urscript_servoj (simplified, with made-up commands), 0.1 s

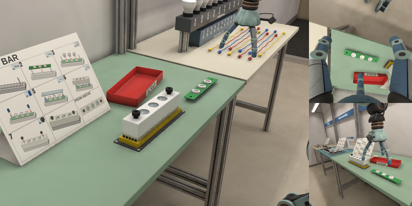R joints 2 4 109 0 58 -92, 402 -12 206, 0 0 -100, 0 100 0, 142, tips 0 -82 147, 71 41 147, -71 41 147. Torso joints 256. Base. Camera -282 1267 647, 59 -67 -45, -73 -68 5
servoj([0.0286, 0.0650, 1.9032, 0.0055, 1.0192, -1.6019])
rq_move(0)
set_thumb([0.000, -0.082, 0.147])
set_index([0.071, 0.041, 0.147])
set_middle([-0.071, 0.041, 0.147])
set_torso([0.256])
set_base([0.000, 0.000, 0.0000])

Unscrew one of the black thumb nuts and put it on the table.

servoj([0.0275, 0.0669, 1.9011, 0.0046, 1.0197, -1.6003])
set_base([0.007, 0.016, 0.0110])
